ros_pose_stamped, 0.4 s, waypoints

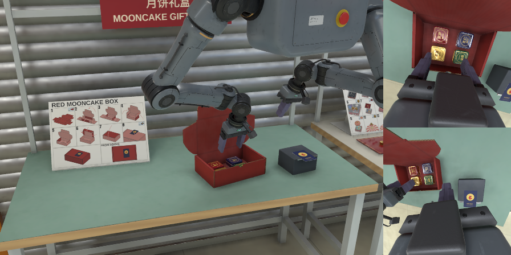R 280 -187 247, 39 16 -91, 6 -99 -15, 0. L 300 40 139, 34 -2 -94, -1 -100 2, 74. Base. Camera -854 797 775, 83 -42 -37, -46 -89 -1
right_pose: {position: {x: 0.2802, y: -0.1872, z: 0.2470}, orientation: {x: -0.977, y: -0.016, z: -0.199, w: 0.080}}
right_gripper: {position: 0.0000}
left_pose: {position: {x: 0.2995, y: 0.0403, z: 0.1386}, orientation: {x: 0.985, y: -0.004, z: 0.173, w: 0.009}}
left_gripper: {position: 0.0743}
base: {forward: 0.0000, left: 0.0000, turn_left: 0.000}

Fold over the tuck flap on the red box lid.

right_pose: {position: {x: 0.3476, y: -0.0811, z: 0.2949}, orientation: {x: -0.988, y: -0.007, z: -0.143, w: 0.052}}
right_gripper: {position: 0.0005}
left_pose: {position: {x: 0.3130, y: 0.1975, z: 0.1743}, orientation: {x: 0.985, y: -0.009, z: 0.172, w: 0.029}}
